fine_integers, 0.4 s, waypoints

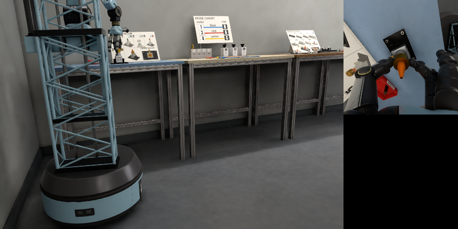R 574 -163 971, 0 0 -100, -96 26 0, 32, tips 0 -27 175, 30 99 175, 0 28 177, -30 95 176. Base. Camera -1515 -365 922, 97 -10 -24, -11 -99 -4
57386,-16305,97117,-19035,24963,25,3170,0,-2739,17510,3034,9854,17508,0,2762,17736,-3034,9502,17608,0,0,0

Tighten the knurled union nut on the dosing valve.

57380,-16249,97201,-19323,24753,40,3463,0,-2930,17526,3034,9864,17510,0,2909,17755,-3034,9508,17602,-1,-1,-2
